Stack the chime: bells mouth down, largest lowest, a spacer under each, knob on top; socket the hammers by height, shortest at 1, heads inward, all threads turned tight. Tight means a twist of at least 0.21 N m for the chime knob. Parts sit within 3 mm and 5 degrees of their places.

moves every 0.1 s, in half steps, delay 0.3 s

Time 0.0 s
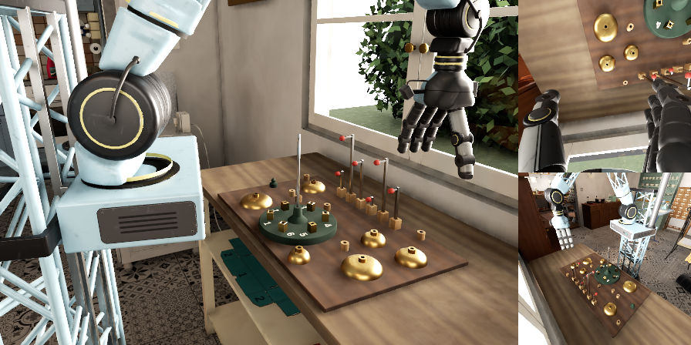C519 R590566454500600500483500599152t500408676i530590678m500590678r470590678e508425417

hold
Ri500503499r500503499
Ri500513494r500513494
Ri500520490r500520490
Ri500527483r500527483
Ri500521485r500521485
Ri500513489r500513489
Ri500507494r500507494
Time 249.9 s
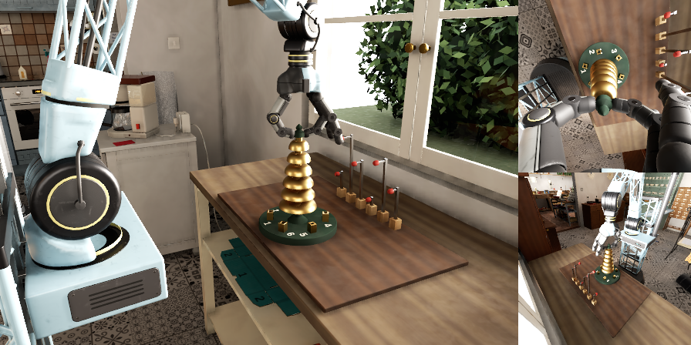C519 R521567500500600500600500497021t500475657i530595676m500519659r470596676e447445429

R500498497501592499500
R499498499501592499500
R499498499501592501500
R499498499501590501500
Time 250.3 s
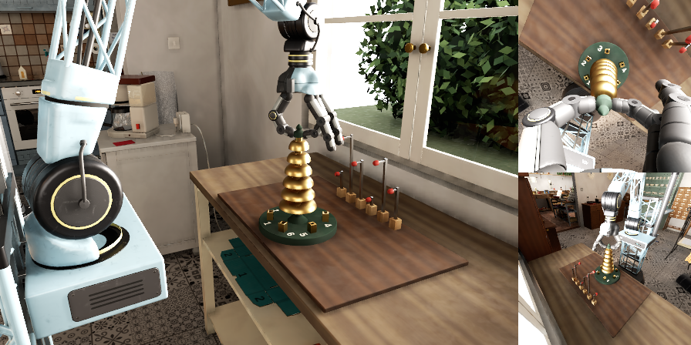C519 R521567500500600500578500438021t500475657i530595676m500519659r470596676e445445431

R499498499500588500500
R499498499501588499500
R499498499500588500500
R499498499500586500500
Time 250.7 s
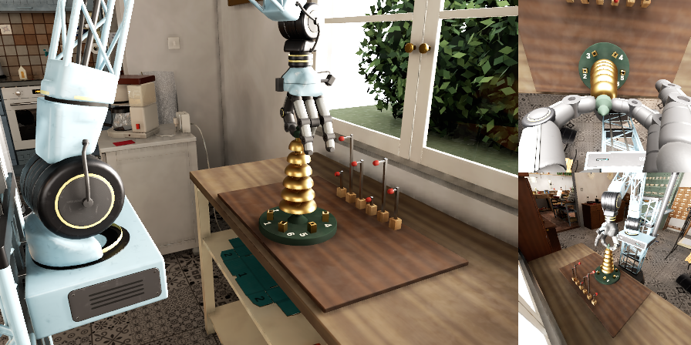C519 R521567500500600500526500403021t500475657i530595676m500519659r470596676e444445432

R499500499500578500500
R499498499501564499500
R499498499501538499500
hold
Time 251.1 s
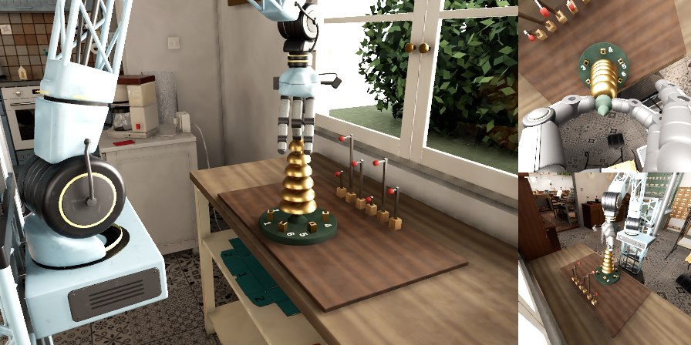C519 R521567500500600500467500405021t500475657i530595676m500519659r470596676e443445433

hold
hold
R500498500500504500500t500506497m500490496
R500498500500508500500t500499500m500499500
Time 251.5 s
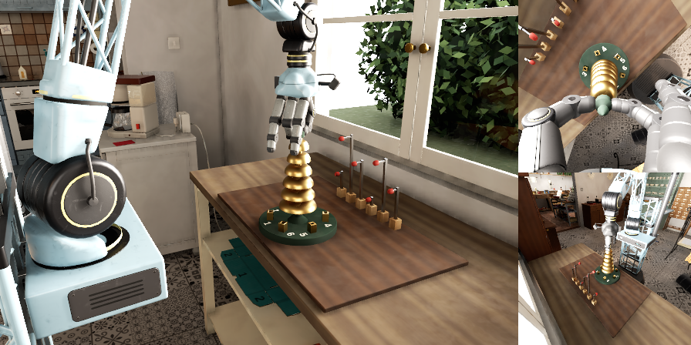C519 R521567500500600500452500412021t500475657i530595677m500519659r470596676e442444433

Rm500500499
Rm500500499
Rt500500499m500500499
R500500500500496500500t500499500m500501500
R499500499500472500500t500495500i500502499m500504500r500502499
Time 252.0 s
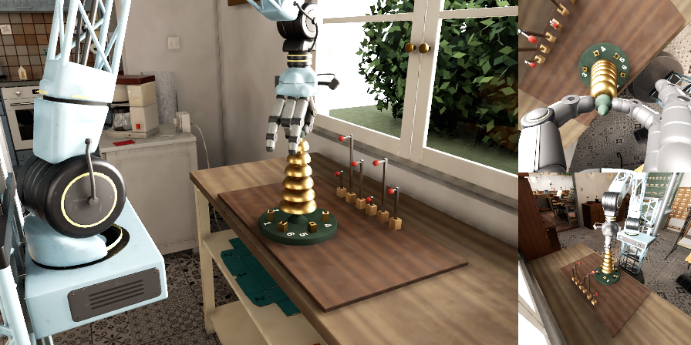C519 R521567500500600500449500414024t500473658i530595677m500521660r470596676e442444434

R501500499500446500500t500494501i500515491m500507500r500515492
R501500499500424500500t500496500i500519489r500517490e511500488
R503500500500416500500t500499500i500520488m500503500r500516490
R501500499500412500500t500502500i500516489r500513490
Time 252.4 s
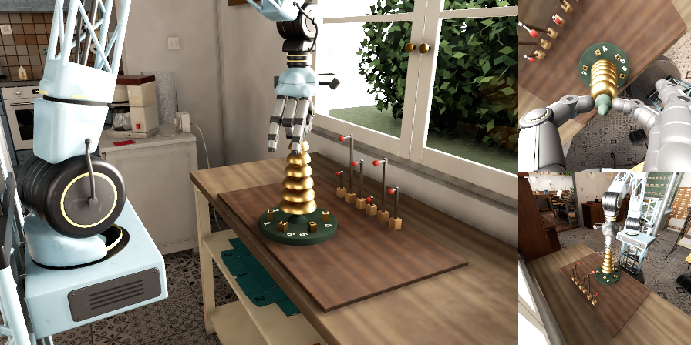C519 R520567500500600500465500406032t500470658i530599674m500525660r470600674e442444433

R500498500500412500500i500510492r500512491
R500500500499410501500r500509493
R503500500499412501500i500503497
R501500501500412500500i500504496
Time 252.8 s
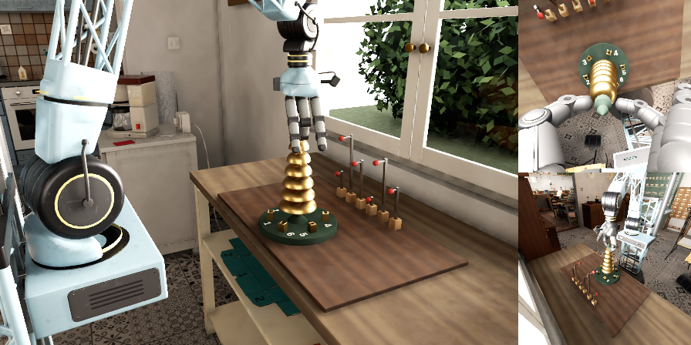C519 R521567499500600500517500401035t500469658i530620661m500528660r470617663e444444431

R500498500500412500500
R500498500500412500500i500505496r500501499
R501500501500412500500i500503497
R501502501500410500500
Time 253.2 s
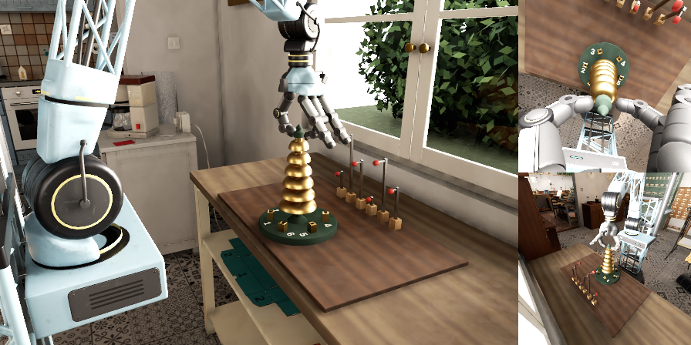C519 R521567500500600500576500436034t500470658i530621660m500528660r470624658e445445430

R499500501500410500500
R499500501499410501500r500502498
R500500500499408501500
R500500500500408500500
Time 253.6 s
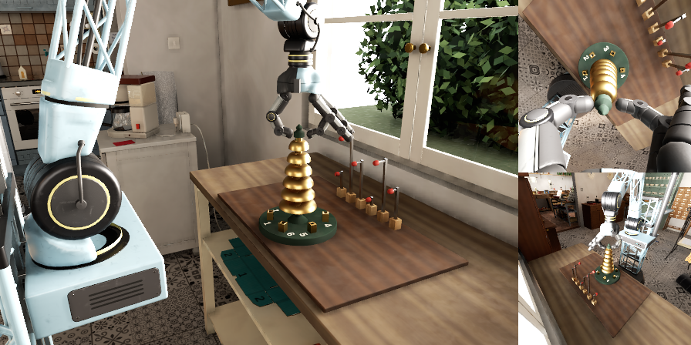C519 R521567500500600500600500493034t500470658i530624657m500528660r470623658e447445429

R500500500500408500500
R499498501500408500500
R499500501500408500500
R499500501500408500500
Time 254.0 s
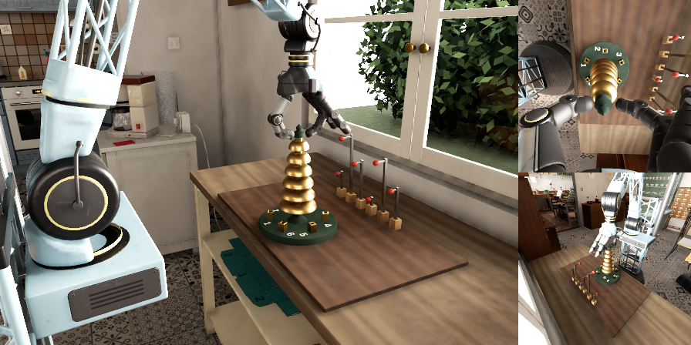C519 R521567500500600500584500554034t500470658i530624657m500528660r470623659e448445428

R497500500500408500500
R500500500500408500500
R500500500500408500500
R499500501499408499500
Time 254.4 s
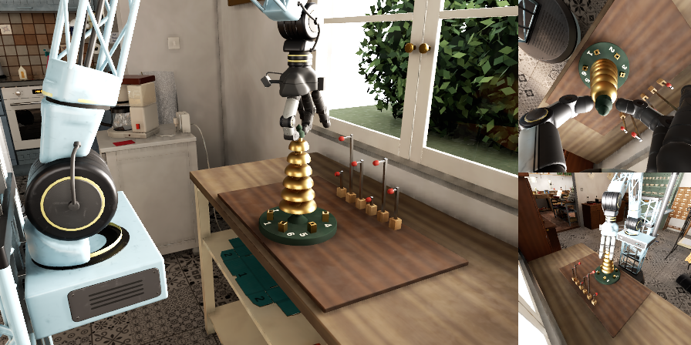C519 R521567501500600500534500594034t500470658i530624657m500528660r470623659e449445426

R497500500499408499500
R499500499500410500500
R499500499499410501500
R499500499499408501500
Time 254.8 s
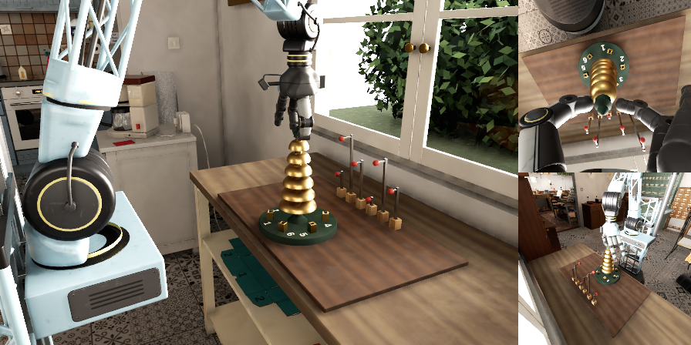C519 R520567501500600500470500595034t500470658i530624657m500528660r470623659e451445425

R499500499500408500500
R500500497500408500500
R501500499499408499500e514502485
R500500500499408499500
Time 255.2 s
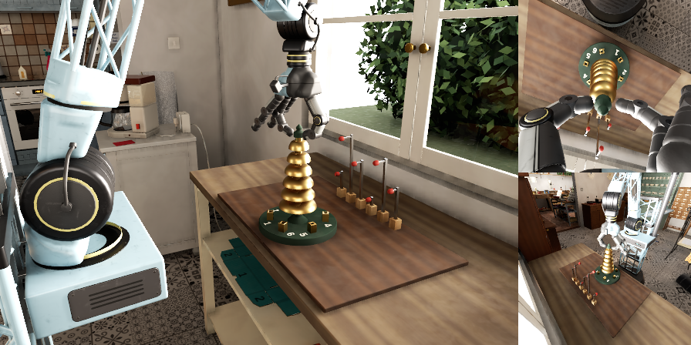C519 R520567500500600500419500559034t500470658i530624657m500528660r470623659e452445423

R500500497500408500500
R500498497500408500500
R501500499500410500500
R500500500500420500500
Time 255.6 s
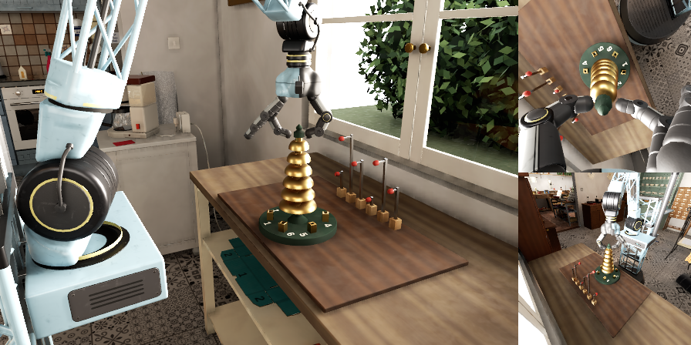C519 R520567500500600500400500498034t500470658i530624657m500528660r470623659e455446420

R500500500500432500500
R500500500500458500500
R500500500500482500500
hold
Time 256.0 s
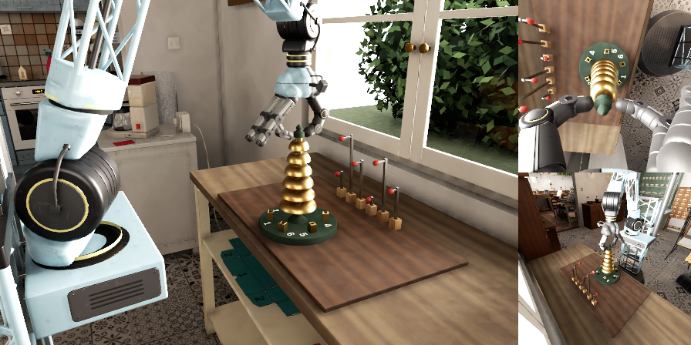C519 R520567500500600500417500444034t500470658i530624657m500528660r470623659e457446418

hold
R501500499500498500500t500501500r500502498
R500500500500496500500t500504500m500496500
R500500500500496500500t500505500
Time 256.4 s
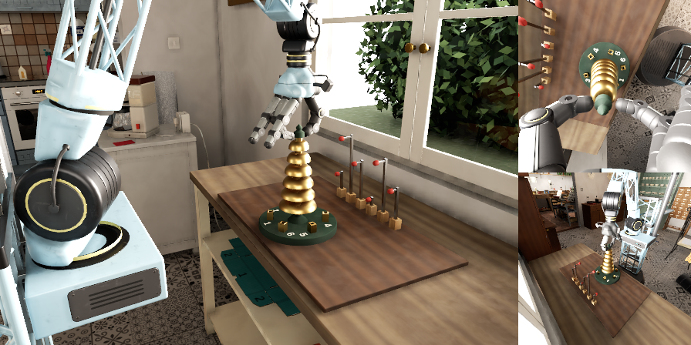C519 R520567500500600500422500437034t500470658i530624657m500528660r470623659e457446418

Rm500495501
Rt500499500m500495501
R499498499500504500500m500495500
R499498499500528500500m500494500
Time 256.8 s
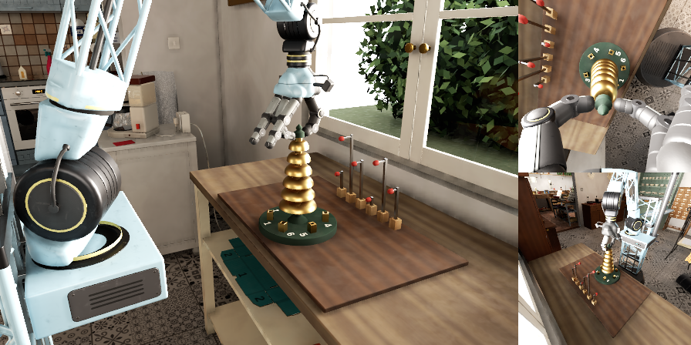C519 R520567500500600500424500436027t500473658i530624657m500524660r470622659e457446418

R500500500500554500500t500505497i500498502m500493496r500501499
R500500503500576500500t500510495i500493506m500487492r500498502
R500500503500586500500t500514493i500493506m500482488r500494505
R500498503500590500500i500492506m500482490r500492506
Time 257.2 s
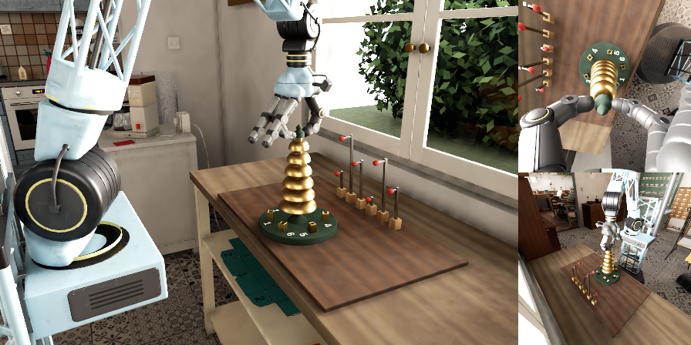C519 R520567500500600500413500450024t500472658i530624657m500520661r470622660e456446418

R501498501500592500500t500513495i500492506m500481490r500492506
R500498500500592500500i500492506r500494504
R499498501501592499500i500492505r500498501
R499498501501590499500i500492505
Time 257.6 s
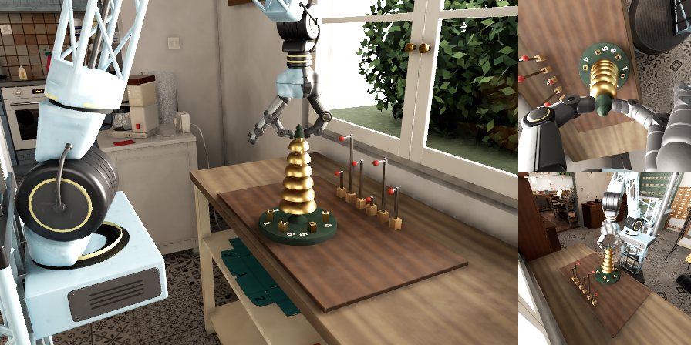C519 R520567500500600500401500510021t500475657i530615665m500519659r470611668e454446421

R501498501500590500500i500492505r500503498
R501498501500592500500i500492505
R501498501500592500500
R500498500500592500500
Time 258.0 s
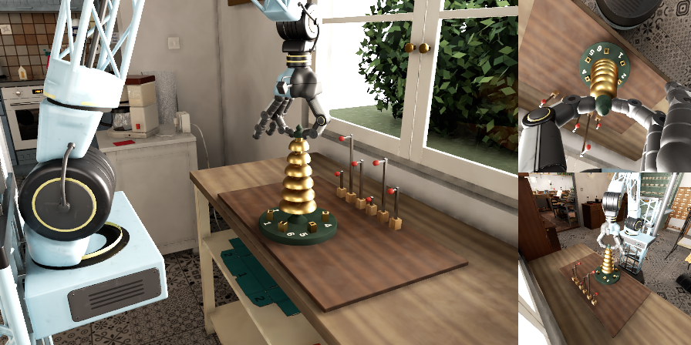C519 R520567500500600500426500567021t500475657i530605671m500519659r470604673e452445423

R501498501500590500500
R501498501500590500500
R501498499500590500500
R501498499500592500500
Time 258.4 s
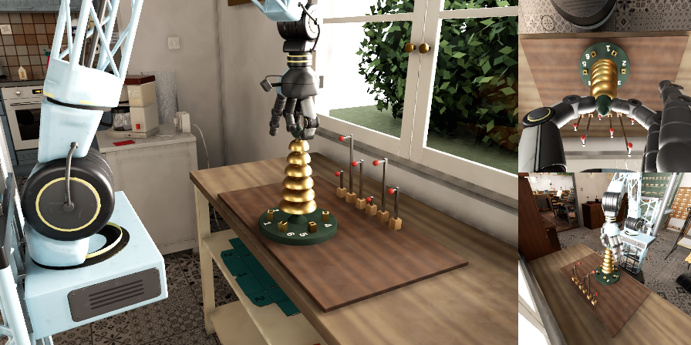C519 R521567501500600500481500598021t500475657i530599675m500519659r470605672e451445425

R501498499500592500500
R501498499500592500500
R501498499500592500500
R501498499500592500500
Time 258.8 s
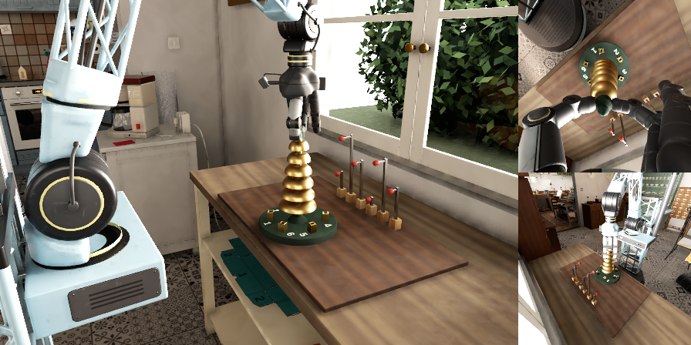C519 R521567501500600500536500593021t500475657i530599675m500519660r470605672e450445426

R501498499501590499500
R501498499501590499500
R500498497500592500500
R500498497500592500500
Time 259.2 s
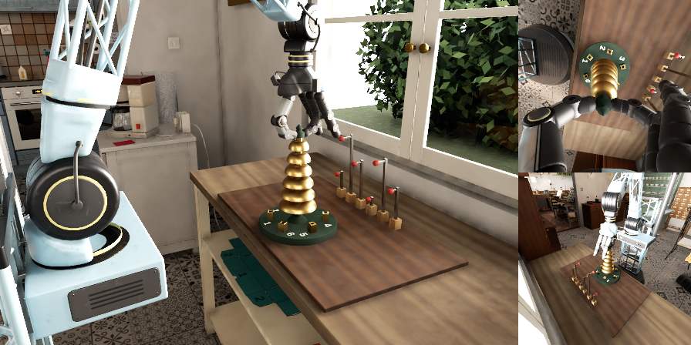C519 R521567500500600500589500546021t500475657i530599675m500519659r470605672e448445428

R500498497500592500500
R500498497500592500500
R500498497501592501500
R500498497501592501500
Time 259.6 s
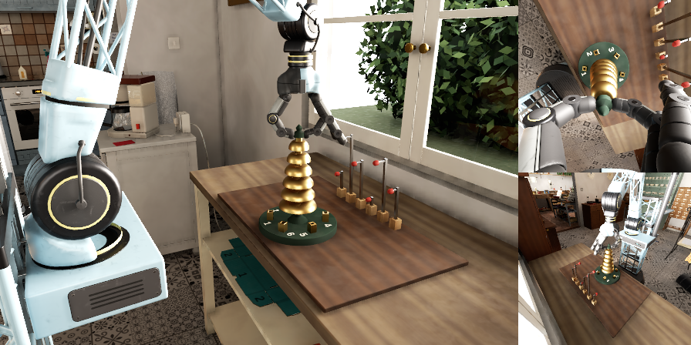C519 R521567500500600500599500484021t500475657i530599675m500519660r470605672e446445430

R500498497500592500500t500509496i500498500m500485493r500502499
R499500499500590500500t500511495m500483491
R499498499501588499500t500512494i500498501m500481490
R500498500501582499500i500497501m500480489
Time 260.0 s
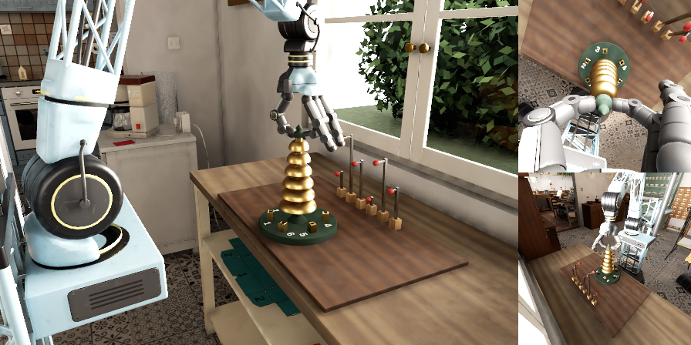C519 R521567500500600500570500429021t500475658i530598675m500519660r470606672e445445431

R504500501500572500500
R503500500501562501500
R503498500501552501500
R506498500500538500500
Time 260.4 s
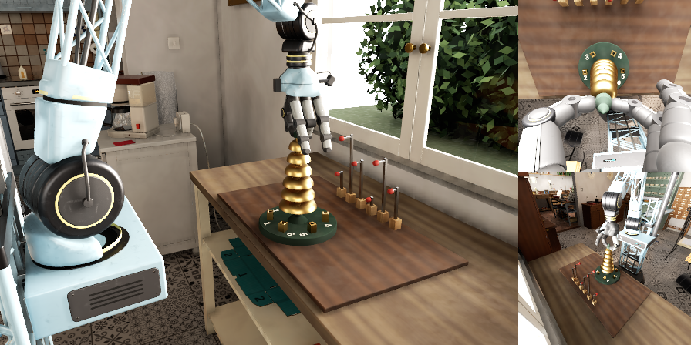C519 R520567499500600500526500404021t500475658i530595676m500519660r470607671e444444431

R508498500500520500500
hold
hold
Rt500510495m500485493
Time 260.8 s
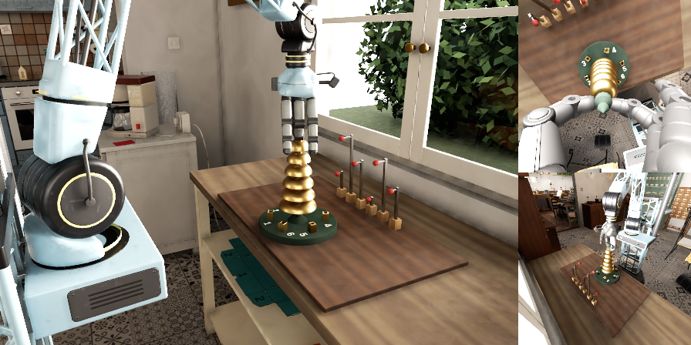C519 R520567500500600500495500400020t500475658i530594676m500518659r470607671e443444432

R506496500t500504498m500494497
Rt500499500m500499500
Rm500500499
hold
Rt500500499m500500499
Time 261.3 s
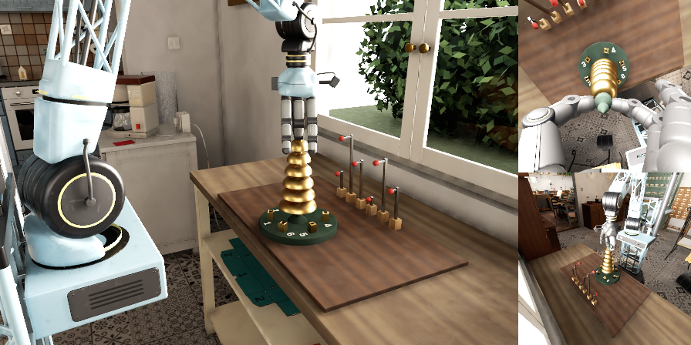C519 R520567500500600500494500400023t500474658i530594676m500520660r470607671e443444432

Rt500498499m500502499
Rt500495500i500509496m500507500r500505497
Rt500494500i500519490m500508500r500509494
Rt500497500i500520489m500505500r500511492
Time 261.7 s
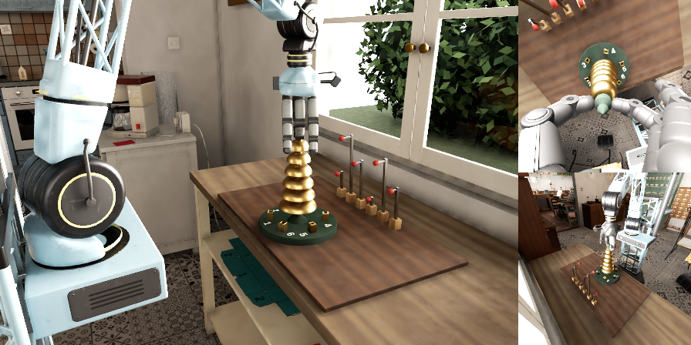C519 R521567500500600500494500400026t500472658i530594676m500521660r470607671e443444432

Rt500501500i500516489r500507494
R500498500t500508500i500514489m500496500r500510491
R500496500r500508493
R501484499m500496500
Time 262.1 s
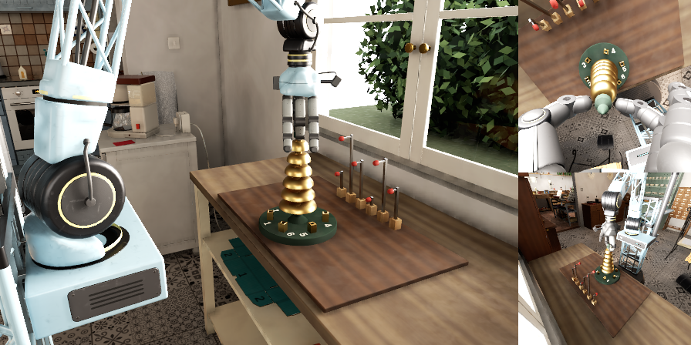C519 R521567500500600500494500400036t500468658i530616664m500528660r470617664e443444432

R501466499t500501499i500502498m500497499r500505495
R507452498499496501500t500504497i500497503m500492496r500499500
R519452503497490506500t500506497i500493506m500490496r500496503
R539468517496482510500t500506498i500492506m500491497r500496503
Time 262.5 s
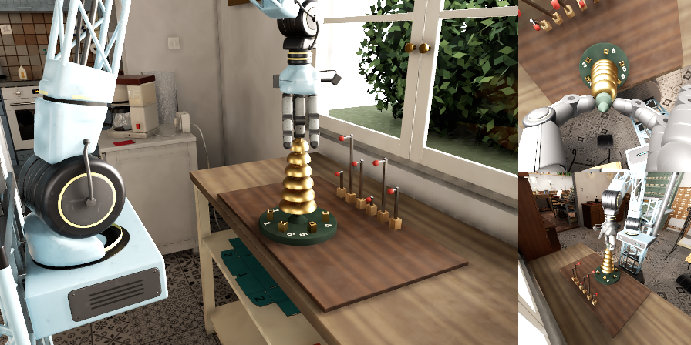C519 R521564500500600500494500400026t500474658i530624658m500523659r470621660e442444431

R557490536493476513500t500497502i500504496m500504504r500509492e570528542
R567510554493474513500t500497502i500507494m500508504r500508493
R574522568493472513500
R574528576496472510500r500504496
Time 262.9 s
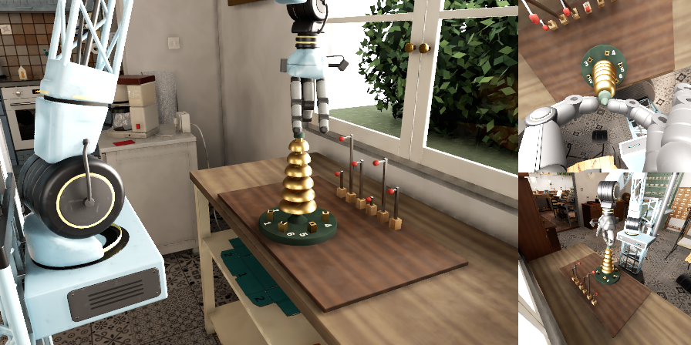C519 R527556503495600497505498400013t500479656i530618663m500515657r470614666e448446435

R571534582496474507500
R567536584496476504500r500505496
R563536585496478504500r500506495
R555532576497480503500r500505496
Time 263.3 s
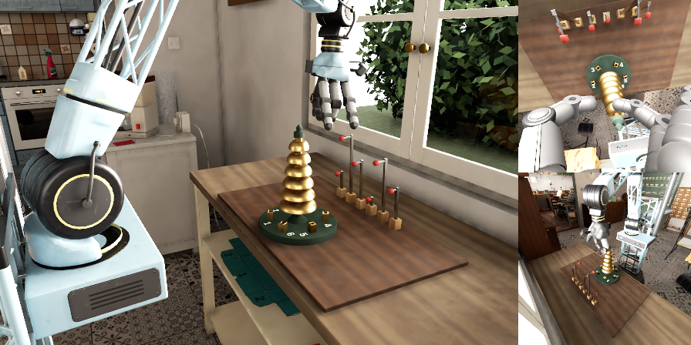C519 R542561517488599492524495403023t500476657i530625657m500522660r470616665e467458450

R543526556499484501500r500505496
R527516536500490500500r500505496
R514508521r500505496
R506504511501498499500
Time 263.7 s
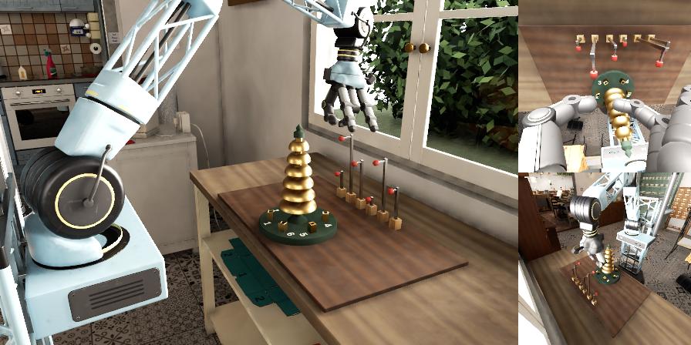C519 R553568532486598487538493408024t500475657i530625657m500523660r470620661e481473464

hold
Rr500502498
R501500499500500500500
hold
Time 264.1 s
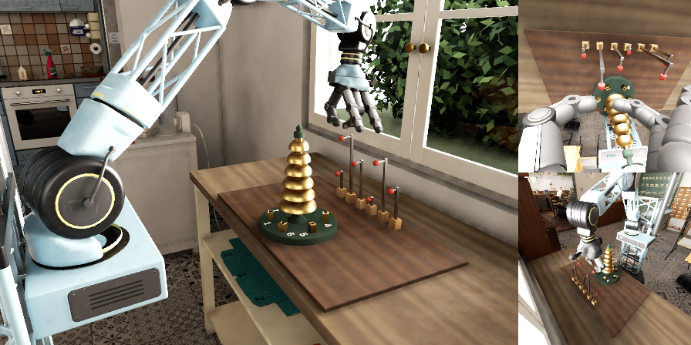C519 R555569535487598487540493409024t500475658i530625657m500523660r470623659e482476466

hold
hold
R509504505
R519510509
R530524514
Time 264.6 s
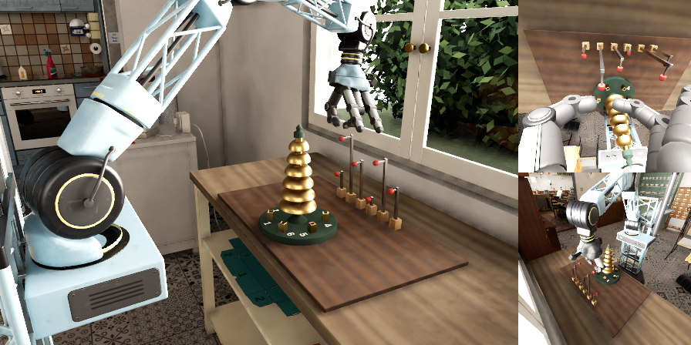C519 R555569535487598487540493409024t500475658i530625657m500523660r470623659e483476466

R537532515
R533538514
R525540512
R513532507
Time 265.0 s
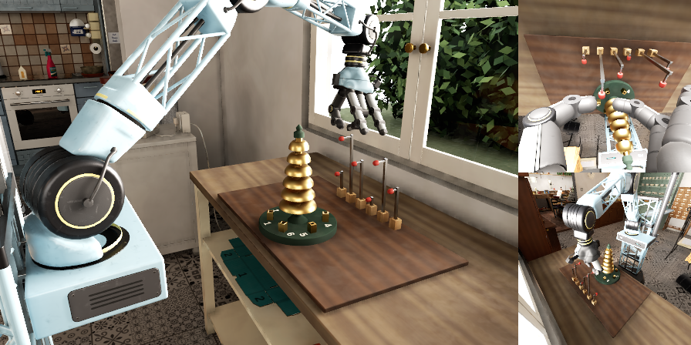C519 R560573537487598487540493409024t500475658i530625657m500523660r470623659e487481469

R507520504
R504512501
hold
hold
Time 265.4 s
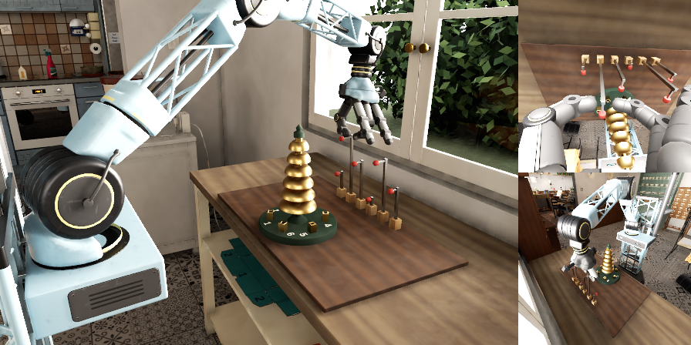C519 R564579539487598487540493409024t500475658i530625657m500523660r470623659e490486472

R500500500
hold
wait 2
R499500499t500502500m500499500r500502498
R499502499t500505500m500495500
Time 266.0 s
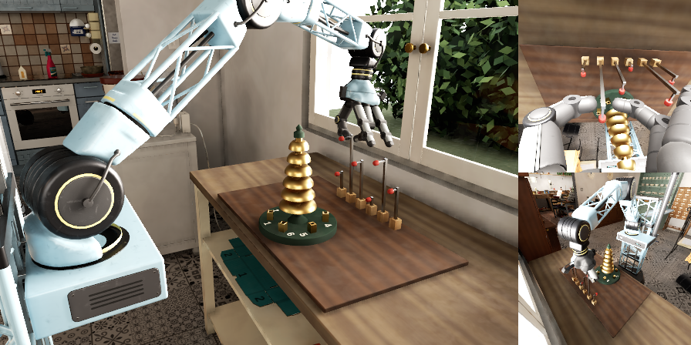C519 R564580539487598487540493409024t500475658i530625657m500523660r470623659e490487472

hold
Rt500504500m500495500
Rt500503500m500495500
Rt500503500m500495500
Rt500503500m500495500
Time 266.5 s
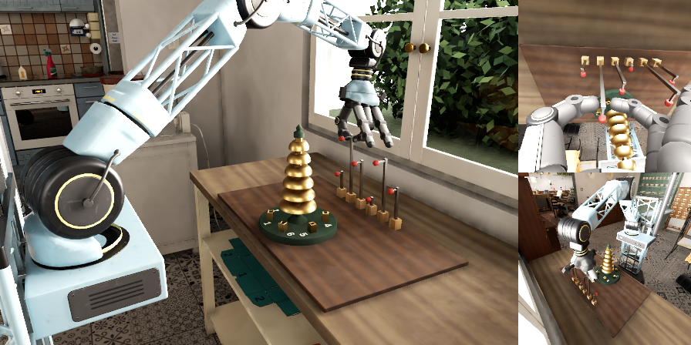C519 R564581539487598487540493409015t500480658i530625657m500518660r470622659e490487472

Rt500504500m500495500
Rt500504500m500495500
Rt500504500m500495500
Rt500502498i500499501m500496497r500502498
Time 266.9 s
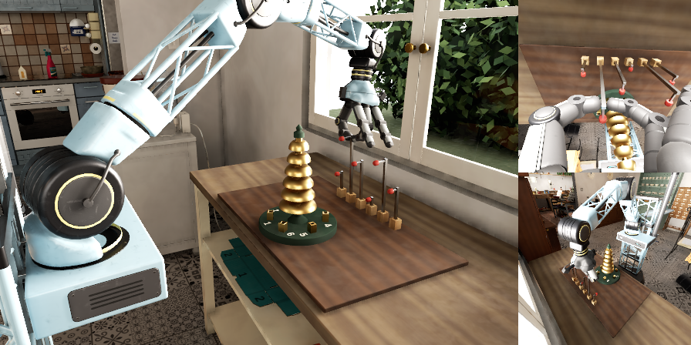C519 R564581539487598487540493409006t500483658i530625657m500512660r470622659e490487472

R500498500t500504496i500495504m500491494r500498502
R500494500t500507495i500491507m500487491r500494505
R500482500r500492506
R499468499t500508496i500492506m500487493r500492506
R496454499500498500500i500492506r500494504
